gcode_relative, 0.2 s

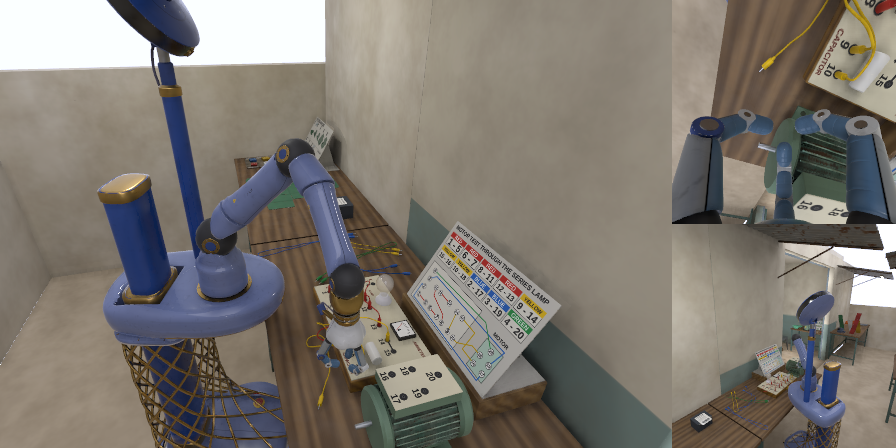R 427 -260 170, 1 0 -100, 98 21 1, 28, tips 0 -22 133, 20 11 133, -19 11 133. Base. Camera 422 -904 909, -3 88 -48, 100 3 1

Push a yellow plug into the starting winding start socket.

G91 G1 X-26.5 Y8.0 Z-45.9 A-0.3 B0.4 C-2.7 S28.1
